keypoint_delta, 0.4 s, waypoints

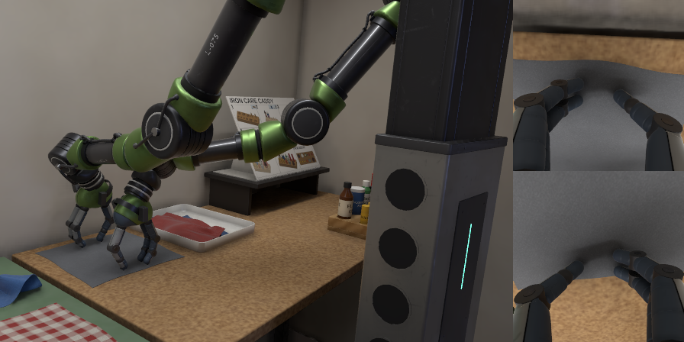R -254 408 972, 2 100 2, 64 -3 76, 36, tips 0 -27 145, 12 26 146, -12 26 146. L -396 406 1092, -12 99 5, 64 4 77, 37, tips 0 27 146, 12 -26 147, -12 -26 147. Base. Camera 1226, 1 19 98, 100 -6 0

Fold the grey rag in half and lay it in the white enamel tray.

R501502499495500498501500506t500500500i500500500m500500500 L501504499495500499501500505t500500500i500500500m500500500 B500499500
